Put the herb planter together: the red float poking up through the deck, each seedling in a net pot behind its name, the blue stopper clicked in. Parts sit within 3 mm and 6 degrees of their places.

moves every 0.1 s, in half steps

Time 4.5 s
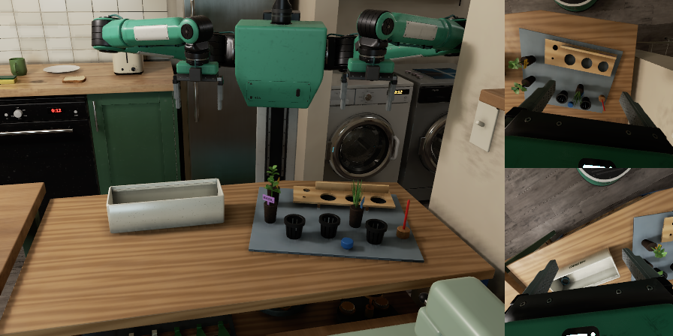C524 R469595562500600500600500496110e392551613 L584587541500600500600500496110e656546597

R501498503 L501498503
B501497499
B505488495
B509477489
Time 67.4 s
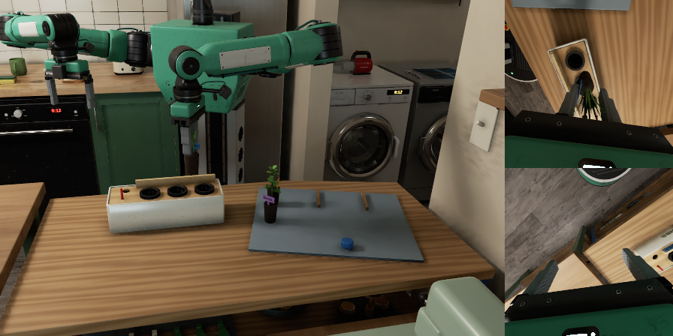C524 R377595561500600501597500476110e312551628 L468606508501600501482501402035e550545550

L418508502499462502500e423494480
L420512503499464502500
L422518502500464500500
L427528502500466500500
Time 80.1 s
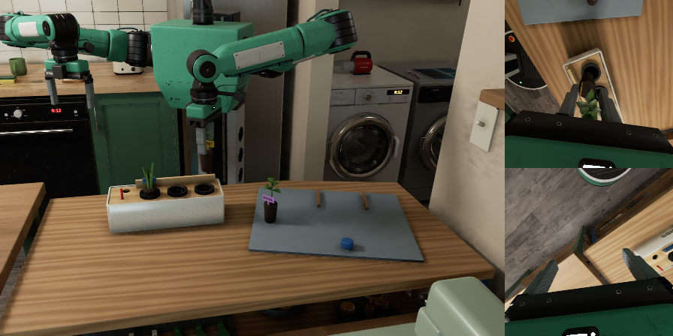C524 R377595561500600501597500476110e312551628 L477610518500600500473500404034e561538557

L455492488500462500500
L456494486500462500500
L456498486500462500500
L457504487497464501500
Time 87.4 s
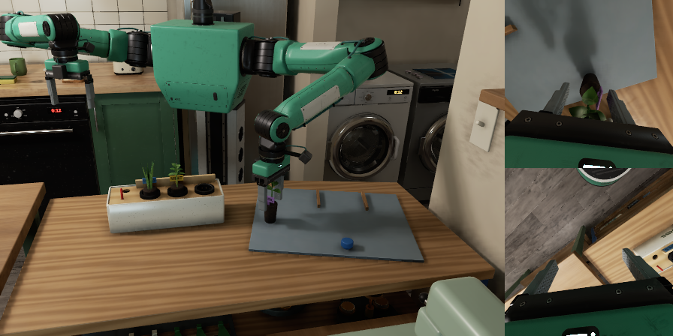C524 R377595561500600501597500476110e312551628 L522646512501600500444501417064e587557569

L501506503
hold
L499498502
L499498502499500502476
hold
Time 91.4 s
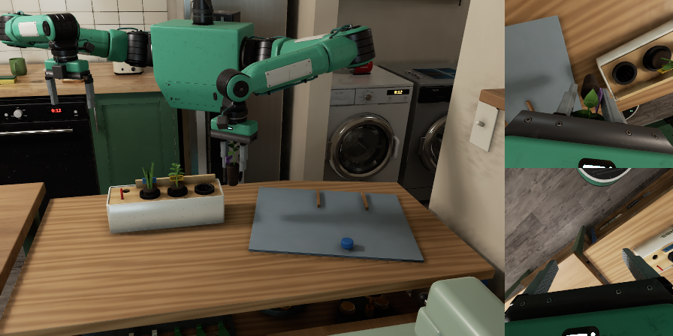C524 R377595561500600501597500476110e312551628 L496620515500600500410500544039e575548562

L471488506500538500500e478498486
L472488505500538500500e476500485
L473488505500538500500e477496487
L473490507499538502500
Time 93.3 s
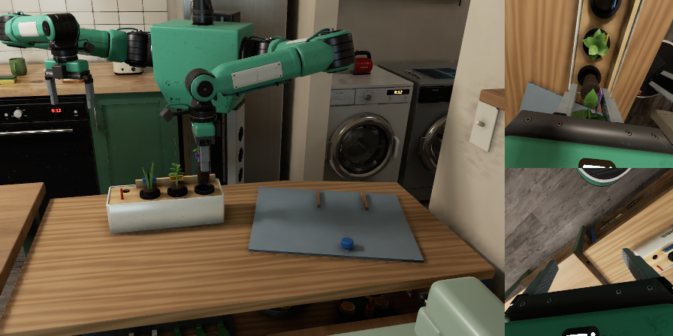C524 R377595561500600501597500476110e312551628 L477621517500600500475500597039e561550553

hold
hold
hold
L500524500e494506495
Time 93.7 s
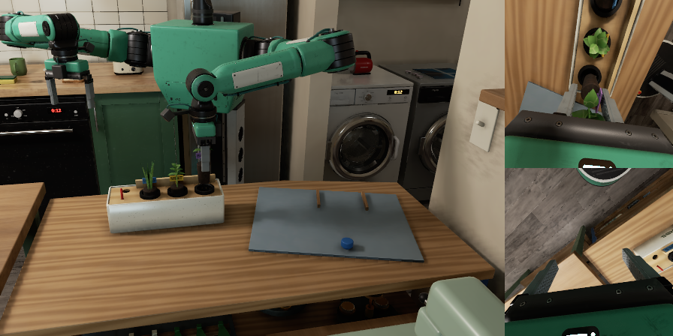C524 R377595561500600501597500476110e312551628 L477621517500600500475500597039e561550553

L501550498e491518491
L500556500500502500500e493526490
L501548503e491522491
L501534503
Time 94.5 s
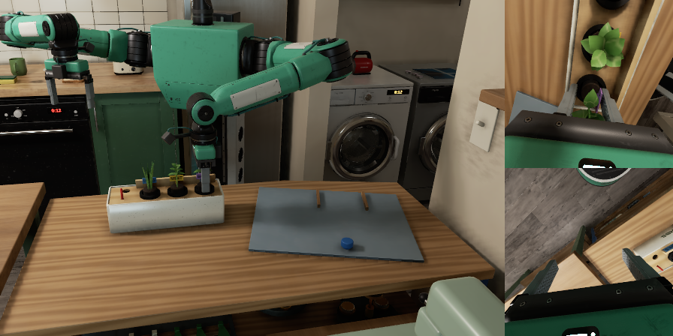C524 R377595561500600501597500476110e312551628 L477636517500600500476500597039e559556551

hold
L501498503500500500519
hold
hold
hold
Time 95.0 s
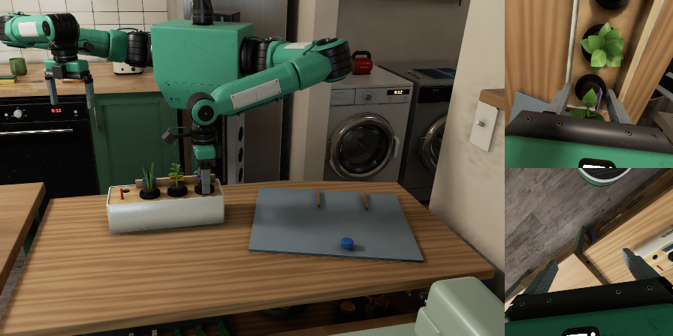C524 R377595561500600501597500476110e312551628 L477636517500600500476500597058e559556551

L502478501
L502442501
L501412503
L503396503
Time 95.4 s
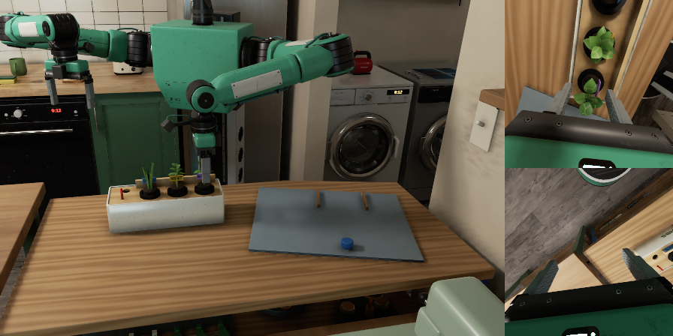C524 R377595561500600501597500476110e312551628 L477625517500600500476500597058e561551553

L527408495500504500500
L563444478500510500500e539484525
L590484466500516500500e555502529
L602514463500518500500
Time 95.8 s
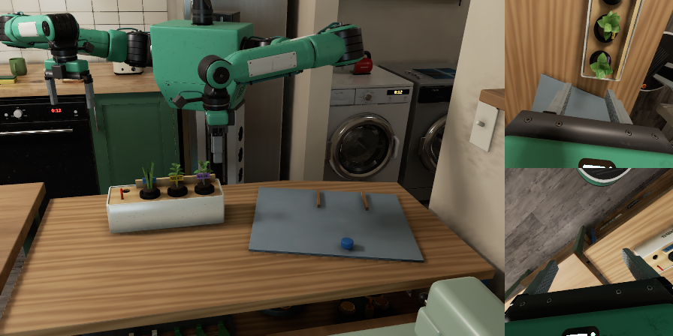C524 R377595562500600500597500476110e312551628 L488613512500600500483500599058e569547558

L603530461500518500500
L601534462500516500500
L600534464498516499500
L601534462498516499500e536522523
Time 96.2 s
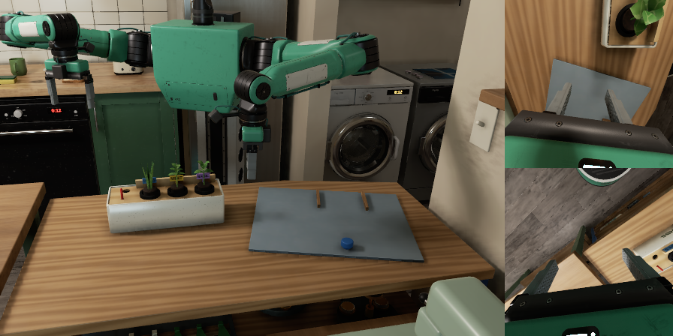C524 R377595561500600501597500476110e312551628 L511620504499600500496500600058e581554564

L601534462500518500500e528518520
L600532464500518500500
L600534464498516499500
L600534464498516499500
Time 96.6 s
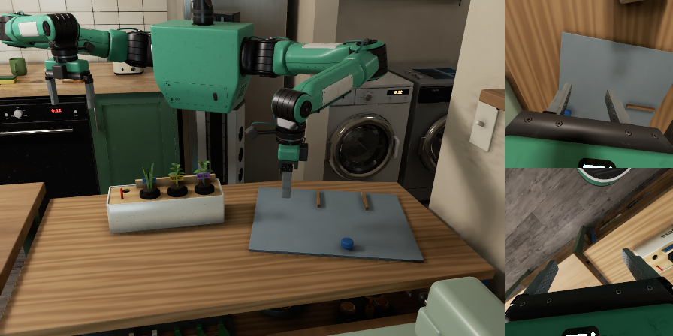C524 R377595561500600501597500476110e312551628 L533628495499600500509500600058e588559569

L598534463499518497500
L598536463499518497500
L595540464498516499500e501516498
L593546465498516499500
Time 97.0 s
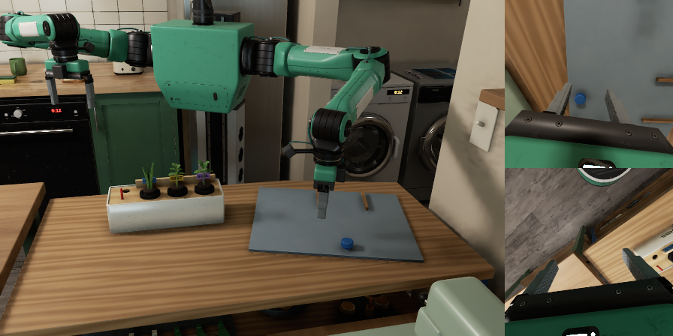C524 R377595561500600501597500476110e312551628 L555637487500600500522500598058e591564571

L579550472500516500500
L555558481500512500500
L529544489498506499500
L510520498
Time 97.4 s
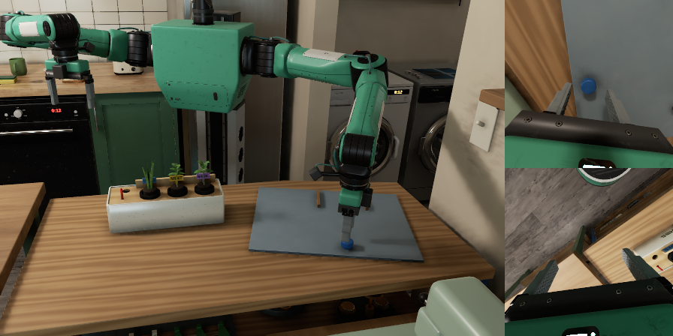C524 R377595561500600501597500476110e312551628 L568648482499600500530500595058e589569569

hold
hold
L498496504
hold
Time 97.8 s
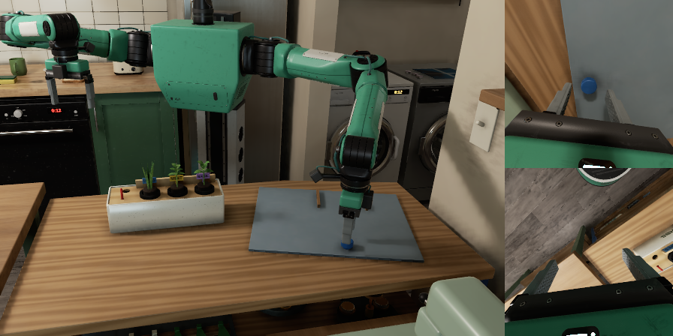C524 R377595561500600501597500476110e312551628 L568649482500600500530500595058e589569569

hold
L497496503
hold
hold
hold
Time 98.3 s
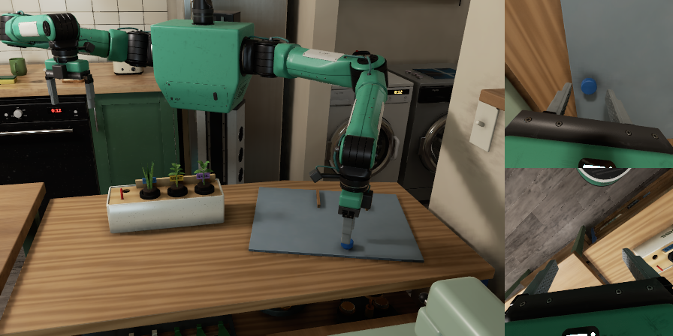C524 R377595561500600501597500476110e312551628 L568649482500600500530500595058e589569569

L499520502500500500486
L501538503
L501528503
hold
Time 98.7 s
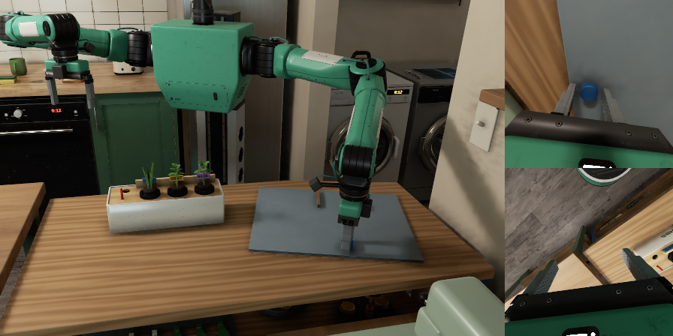C524 R377595561500600501597500476110e312551628 L568655482500600500530500595044e588571569

hold
hold
hold
hold
L499498502501500498482
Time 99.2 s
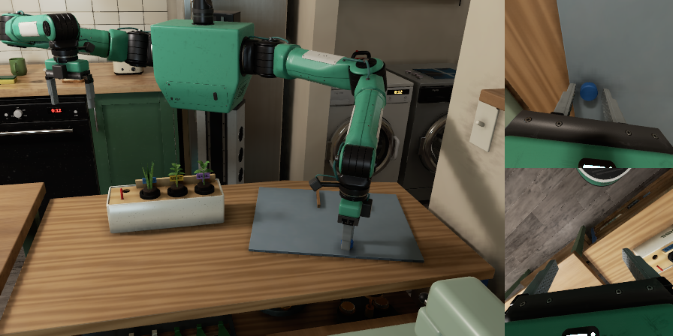C524 R377595561500600501597500476110e312551628 L568654482500600500530500595044e589571569

hold
L498496504
hold
L499492502
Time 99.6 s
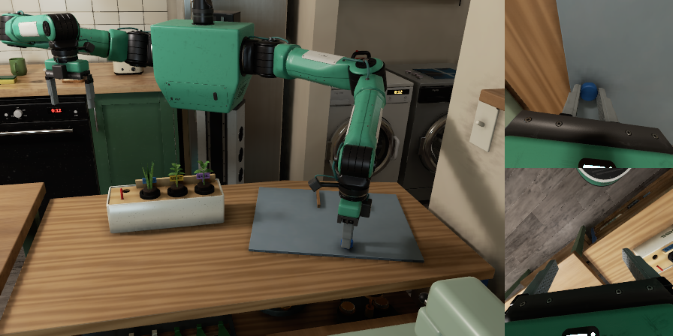C524 R377595561500600501597500476110e312551628 L568654482500600501530499595028e588571568

L497470503
L487446505
L461430513e501472503
L434424519e495464498
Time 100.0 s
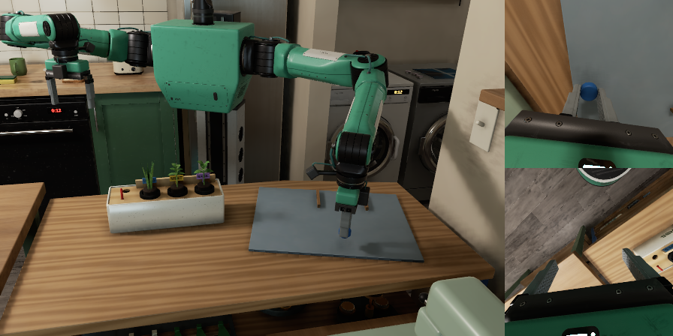C524 R377595561500600501597500476110e312551628 L565645483500600500530500595028e590567570

L416432521500502500500
L407444521
L403454524500502500500
L401460525
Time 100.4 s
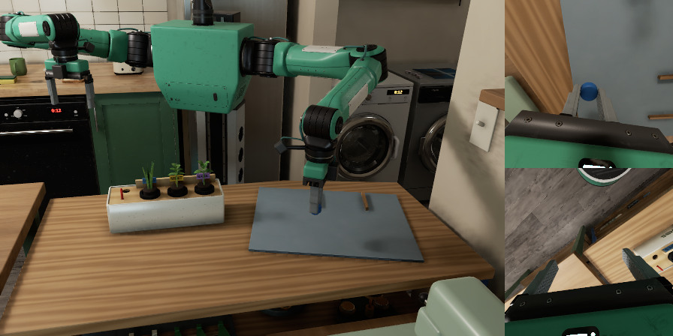C524 R377595561500600501597500476110e312551628 L545632487500600500531500595028e587562568

L398462526
L398464526500502500500e464478473
L398468526e459476470
L398470526e453478468
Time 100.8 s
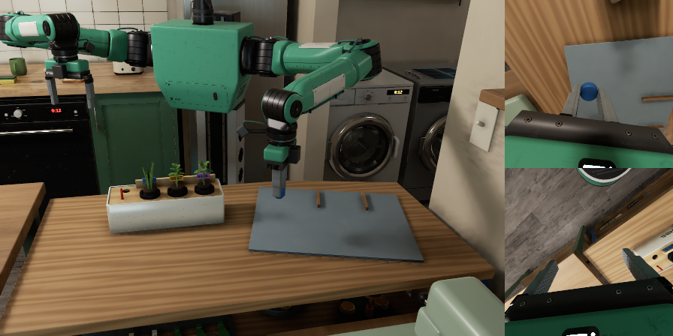C524 R377595561500600501597500476110e312551628 L523625492501600500532500595028e581557564

L398468526
L399468524500502500500
L398470526
L398468526
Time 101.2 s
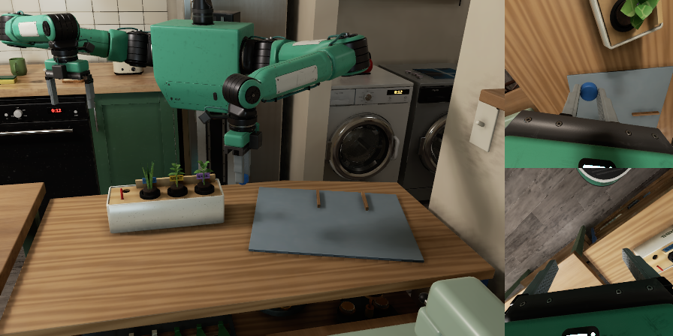C524 R377595561500600501597500476110e312551628 L500619497501600500533500594028e570553557

L398468526501502503500e434478470
L398468526e429474472
L399468524500502500500
L399470524
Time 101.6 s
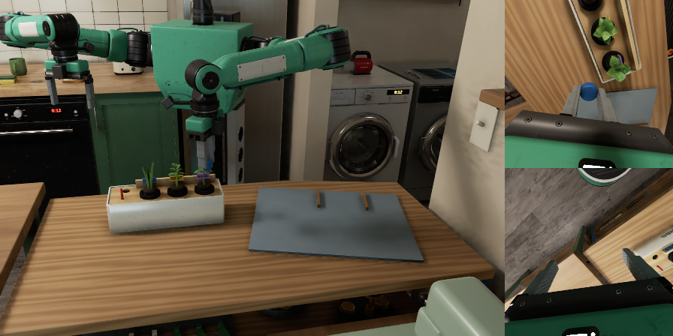C524 R377595561500600501597500476110e312551628 L478612502501600500534500594028e556547552

L398470526
L401470525
L401468525499502502500
L400468527e411482488
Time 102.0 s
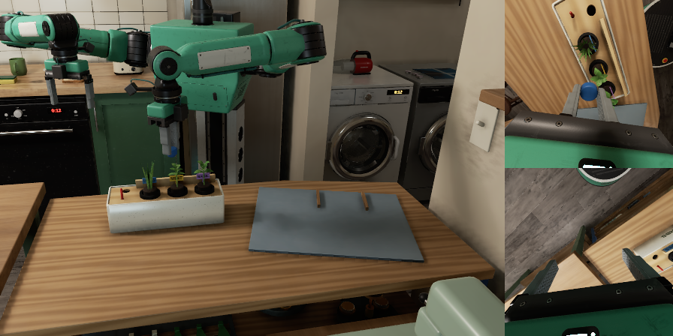C524 R377595561500600501597500476110e312551628 L455606507501600500535500594028e538544547

L401470525500502500500e407482493
L399472524
L401488525
L408510524
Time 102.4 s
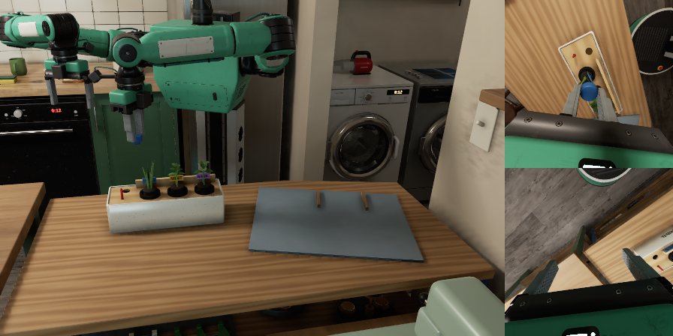C524 R377595562500600500597500476110e312551628 L433601512501600500536499593028e518541547

L440550517499502502500
L474586508
L499604502
L506604501e490548489
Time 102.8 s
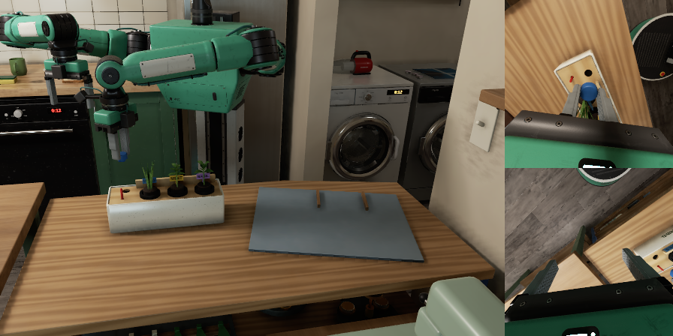C524 R377595561500600501597500476110e312551628 L424617514501600500537500593028e511550545

L504588502
L501564503
L501534503
hold
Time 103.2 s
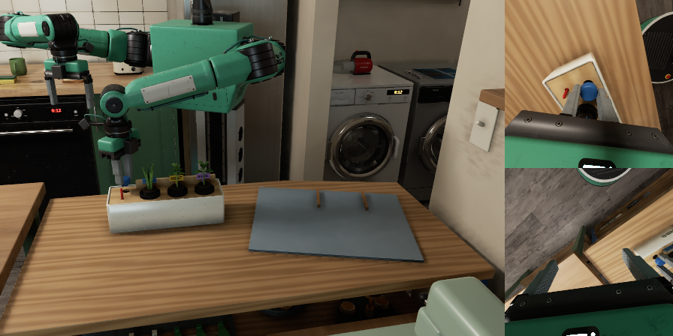C524 R377595562500600500597500476110e312551628 L424632514501600500537500593028e509556543

L504498502
hold
hold
hold
L504498500
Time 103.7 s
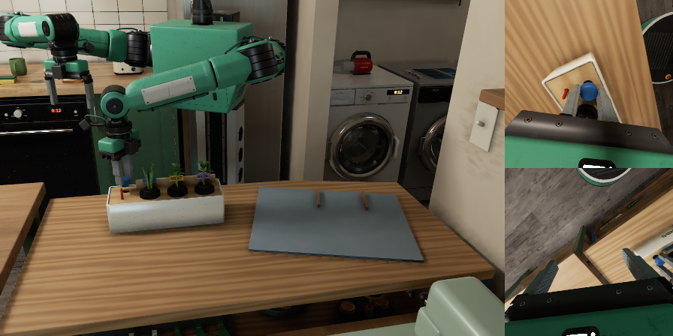C524 R377595562500600501597500476110e312551628 L424632514501600500537500593028e510556543

L506498501
hold
hold
hold
L502508501500500500492
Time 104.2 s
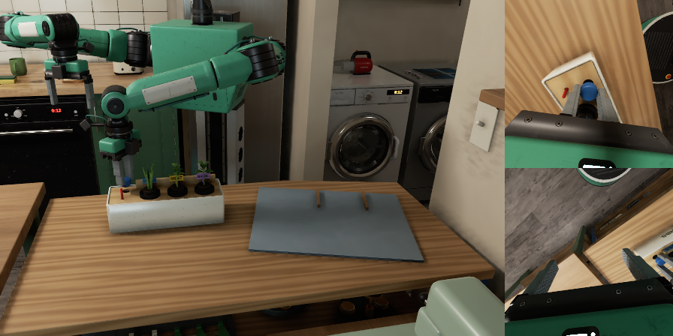C524 R377595562500600501597500476110e312551628 L425632514501600500537500593028e510556543

L502520501
L502522501
L502516501
L504508502
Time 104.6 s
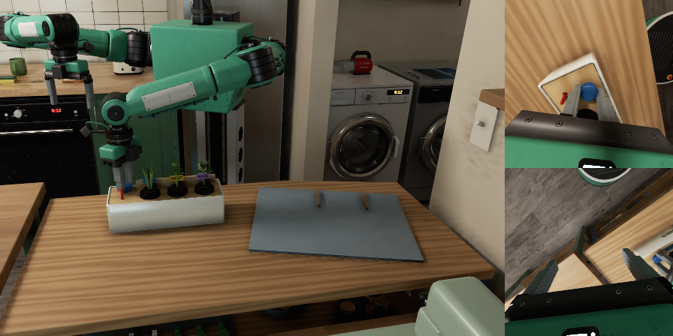C524 R377595561500600501597500476110e312551628 L424637514501600500537500593027e509559543

hold
hold
hold
L502502501
L502506501
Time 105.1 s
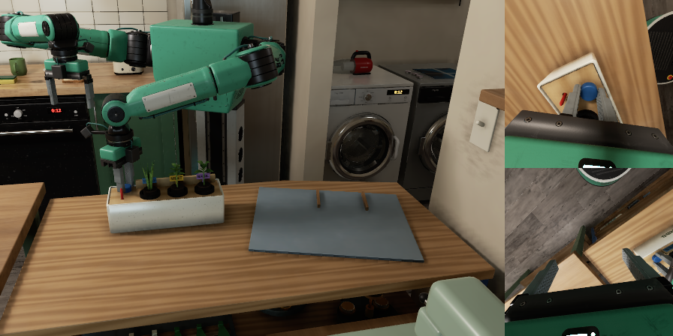C524 R377595562500600500597500476110e312551628 L424637514501600500537500593027e509559543

L501508503
L503512503
L503516503
L504520502
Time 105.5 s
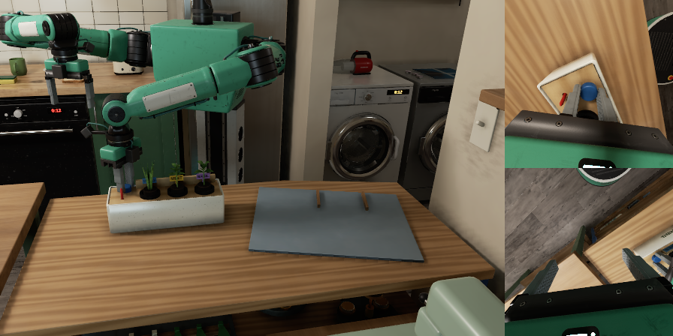C524 R377595562500600500597500476110e312551628 L424637514500600500537500593027e509559543

L504524502
L504528502
hold
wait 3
L504518502
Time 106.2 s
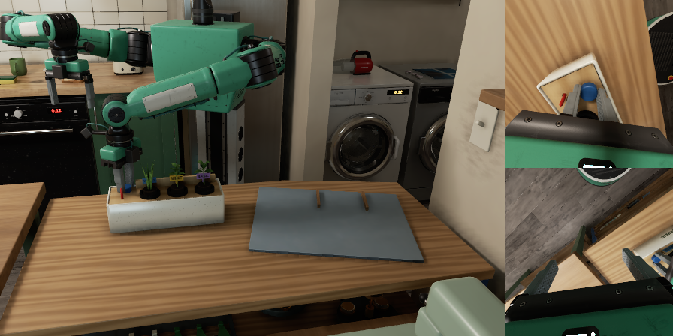C524 R377595562500600500597500476110e312551628 L424638514500600500536500593027e509560543

L504508502
L504498502
L504490502
L503488503
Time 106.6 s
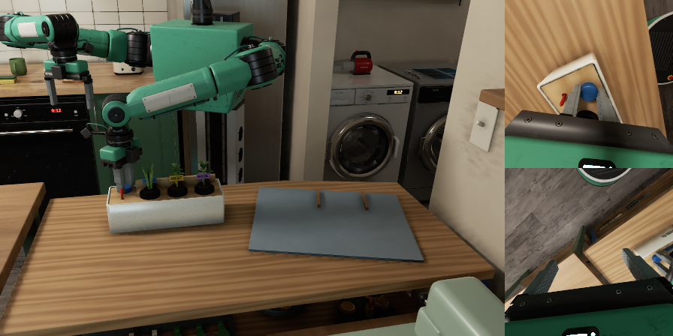C524 R377595561500600501597500476110e312551628 L424637514501600500537500593027e510559543

L503488503
hold
hold
hold
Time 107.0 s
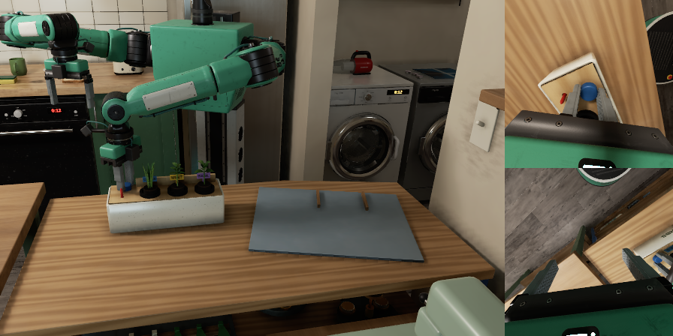C524 R377595562500600500597500476110e312551628 L425636514501600500537500593027e510559543

L502504501
L501508503
hold
hold
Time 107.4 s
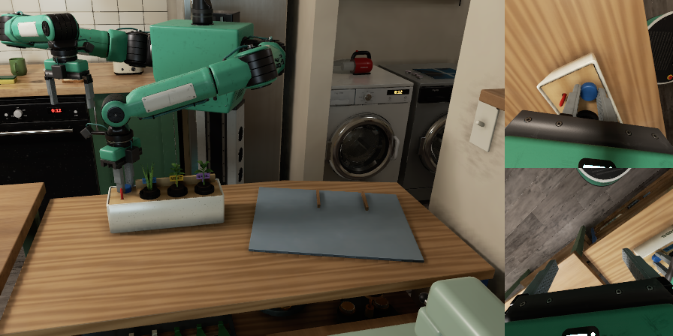C524 R377595561500600501597500476110e312551628 L424638514501600500537500593027e509559543

L504498502
hold
L504498502500500500510
L504498502500500500509
hold
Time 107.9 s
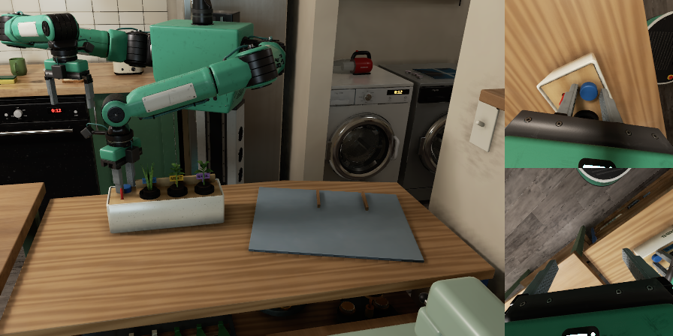C524 R377595562500600500597500476110e312551628 L425638514501600500537500593036e510559543

hold
L502492501
L501464503
L501432503
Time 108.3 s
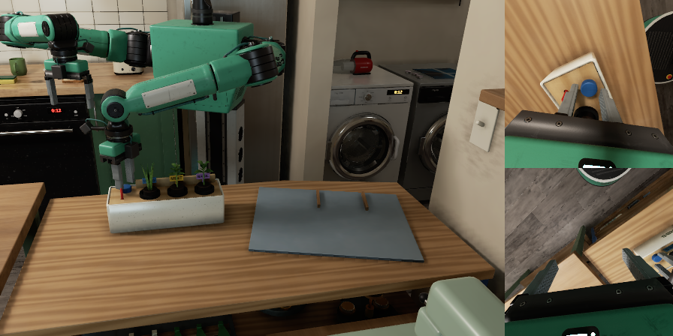C524 R377595561500600501597500476110e312551628 L424632514501600500537500593036e510558543

L504410502
L505400504
L512400517e512446512
L525408531
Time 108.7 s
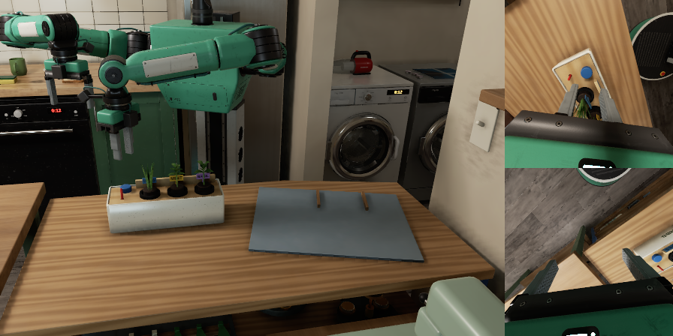C524 R377595561500600501597500476110e312551628 L426611516501600500537500593036e512547545

L543436555
L557466572
L555488567
L541496554
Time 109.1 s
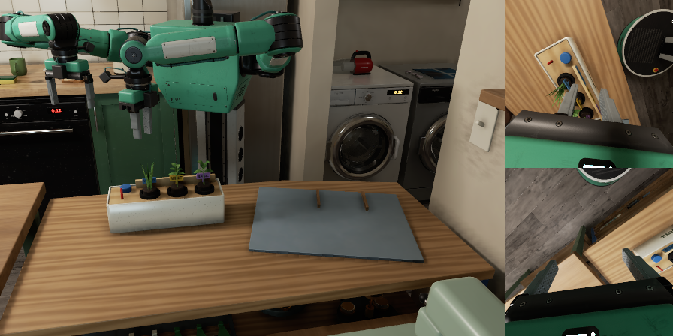C524 R377595562500600500597500476110e312551628 L436605530500600499537500593036e525540547

L524500530
L508500510
hold
hold
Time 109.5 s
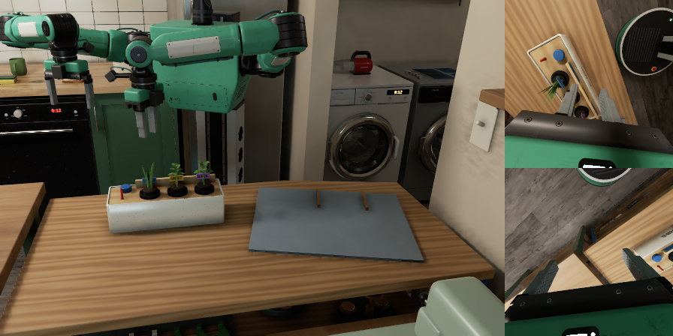C524 R377595561500600501597500476110e312551628 L438605532501600500537500593036e528539548

hold
hold
hold
hold
